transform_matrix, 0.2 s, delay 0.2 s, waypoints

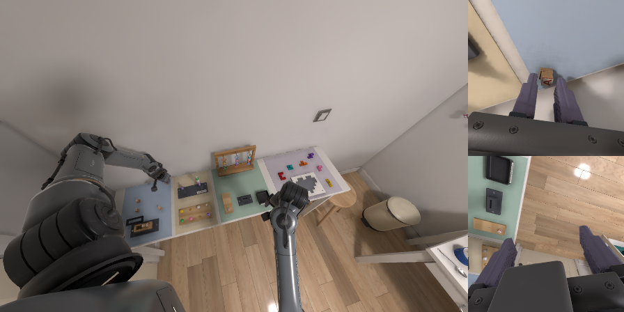R 458 68 300, 0 0 -100, 0 -100 0, 94. L 170 690 36, 4 19 -98, -55 82 14, 27. Base. Camera 207 54 964, 38 43 -82, 75 -66 0
right matrix: 1.000 0.000 0.000 0.458 0.000 -1.000 0.001 0.068 0.000 -0.001 -1.000 0.300; gripper: 0.094
left matrix: -0.832 -0.554 0.042 0.170 -0.537 0.822 0.191 0.690 -0.140 0.136 -0.981 0.036; gripper: 0.027
base: 0.000 0.000 0.000

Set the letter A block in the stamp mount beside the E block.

left matrix: -0.832 -0.553 0.042 0.171 -0.537 0.821 0.192 0.691 -0.141 0.137 -0.980 0.028
